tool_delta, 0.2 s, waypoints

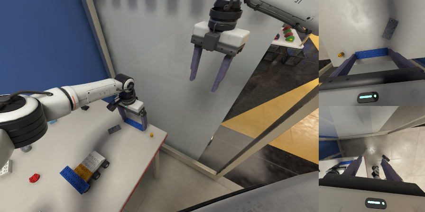R 153 258 354, 0 100 0, 71 0 -71, 76. L -134 547 388, 0 100 0, -88 0 48, 125. Base. Head -15 47. Camera 566, 0 73 68, 100 0 0

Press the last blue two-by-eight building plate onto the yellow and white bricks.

R500500500 L499500499500500500460 B500500500 E501500
